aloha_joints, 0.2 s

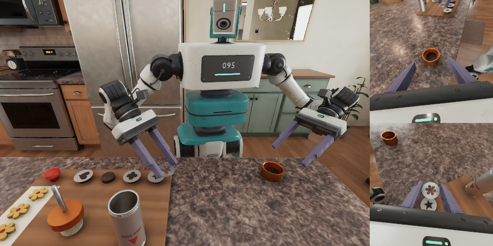R joints -4 42 24 135 -103 92 -19, 394 -261 77, 47 50 -72, 73 -68 0, 52. L joints 5 47 0 129 -91 78 -36, 382 144 67, 23 -76 -61, -96 -28 0, 94. Torso joints 386. Base. Camera 783 -273 411, -88 15 -45, 17 99 0
[0.089, 0.813, -0.005, 2.245, -1.583, 1.354, -0.635, 0.74, -0.071, 0.726, 0.425, 2.360, -1.793, 1.605, -0.340, 0.40, 0.386, 0.000, 0.000, 0.000]

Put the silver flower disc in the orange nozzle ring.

[0.090, 0.813, -0.004, 2.244, -1.581, 1.355, -0.636, 0.74, 0.167, 0.765, 0.117, 2.345, -1.813, 1.612, -0.254, 0.38, 0.385, 0.000, 0.000, 0.000]
